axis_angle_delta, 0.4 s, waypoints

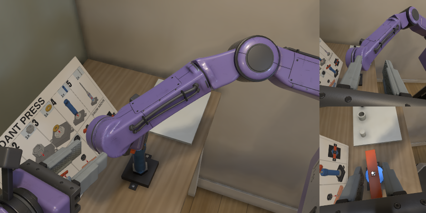R 556 -26 194, 12 -61 -79, -98 -20 0, 38. L 495 198 441, 0 -95 -31, -100 0 0, 42. Base. Camera 256 383 871, 32 -58 -74, -88 -48 -1

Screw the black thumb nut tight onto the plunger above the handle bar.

right position: -0.1 0.3 2.3; rotation: 0.85 -0.32 -0.42 0.1; gripper: 4.2
left position: 0.0 -0.1 -0.2; rotation: -0.08 0.97 -0.22 0.4
base: 0.0 0.0 0.1
